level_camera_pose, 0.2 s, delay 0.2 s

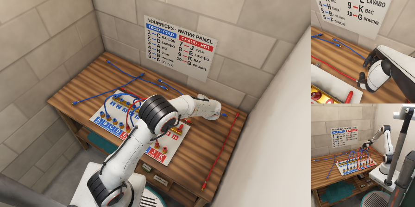R 211 1024 704, -36 93 12, 45 6 89, 10, tips 24 44 154, 25 89 157, 9 62 105, -14 57 94, -30 56 84. Base. Camera 1124, 0 80 59, 100 0 0
R553756426464593512545506589010t500500500i500500500m500500500r500500500l500500500 B500500500

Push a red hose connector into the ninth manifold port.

R561770415462593502550519584010r500500499
